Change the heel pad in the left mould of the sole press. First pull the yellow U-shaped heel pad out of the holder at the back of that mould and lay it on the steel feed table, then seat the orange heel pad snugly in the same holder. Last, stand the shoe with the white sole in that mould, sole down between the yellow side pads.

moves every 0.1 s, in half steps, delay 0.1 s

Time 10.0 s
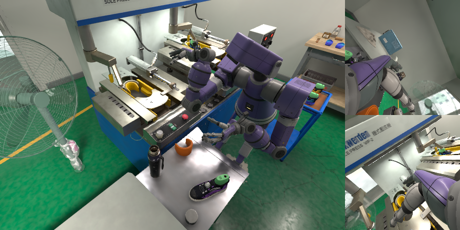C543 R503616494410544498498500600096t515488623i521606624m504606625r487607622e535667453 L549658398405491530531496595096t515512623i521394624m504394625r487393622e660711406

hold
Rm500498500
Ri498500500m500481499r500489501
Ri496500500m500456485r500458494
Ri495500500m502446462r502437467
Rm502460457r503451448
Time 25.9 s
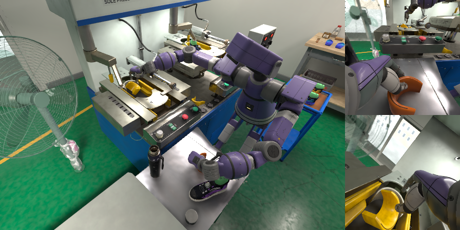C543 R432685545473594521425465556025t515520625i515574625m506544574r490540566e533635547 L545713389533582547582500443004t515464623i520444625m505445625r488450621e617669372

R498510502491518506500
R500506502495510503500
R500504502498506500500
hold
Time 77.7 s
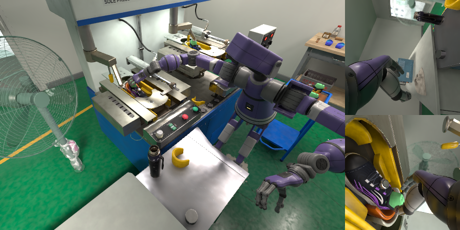C543 R434687539448569550431500427050t515515624i521580625m504579625r487580621e545644557 L590660308468564430594532487057t515489624i521417626m504417625r488417622e698629360

R521444475e512510508
R529442465e512508508
R540440448502500502500e512504508
R549434434e510502506
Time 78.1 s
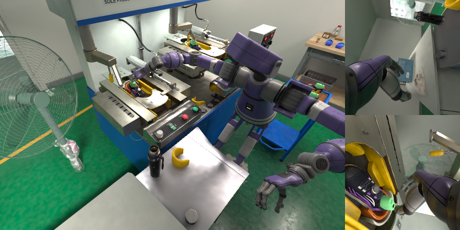C543 R440675532447569550431500427050t515515624i521580625m504579625r487580621e547646559 L590660308468564430594532487057t515489624i521417626m504417625r488417622e698628360

R555434426e502502502
R559434423
R559436423502500502500
R555438426
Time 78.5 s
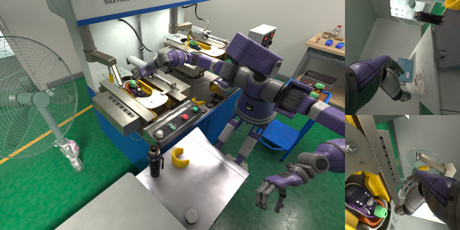C543 R452661517446568550431500427050t515515624i521580625m504579625r487580621e547645559 L590660308468564430594532487057t515489624i521417626m504417625r488417622e698629360

R547448436
R539456446
R524476470
R508492488500500500500
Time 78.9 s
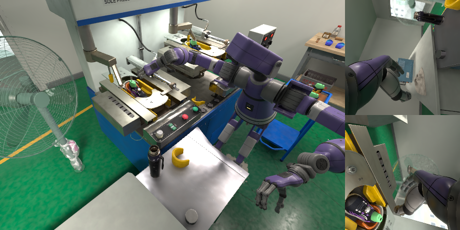C543 R460653506446567551431500427050t515515624i521580625m504579625r487580621e544642557 L590660308468564430594532487057t515489624i521417626m504417625r488417622e698629360

hold
R498500500
hold
hold
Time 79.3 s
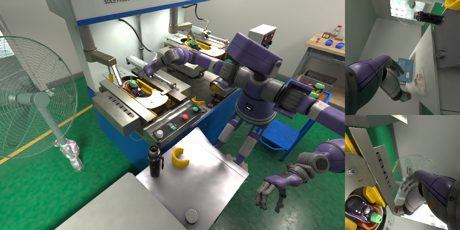C543 R460652506446567551431500427050t515515624i521580625m504579625r487580621e543642557 L590660308468564430594532487057t515489624i521417626m504417625r488417622e698629360

hold
hold
hold
hold
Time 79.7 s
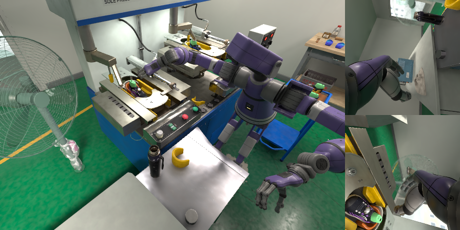C543 R460652506446567551431500427050t515515624i521580625m504579625r487580621e543642557 L590660308468564430594532487057t515489624i521417626m504417625r488417622e698629360

done
